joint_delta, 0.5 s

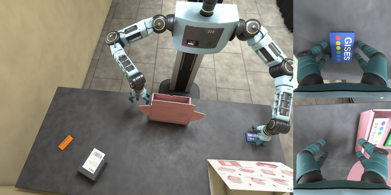R joints 37 70 -46 117 73 -91 -50, 405 -312 873, 0 0 -100, 0 100 0, 76, tips 18 -46 131, 19 46 131, -19 46 131, -19 -46 131. L joints 55 53 -70 64 75 -73 10, 521 417 767, 0 0 -100, -100 0 0, 68, tips 19 42 131, 19 -42 131, -19 -42 131, -19 42 131. Torso joints 690. Base. Camera 875 -179 1807, -46 -9 -88, -14 99 -3

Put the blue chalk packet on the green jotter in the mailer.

R501500500500498499501501t500499500i500500500m500500500r500500500 L500501500503500500502479t500488500i500511500m500512500r500488500 B500500500
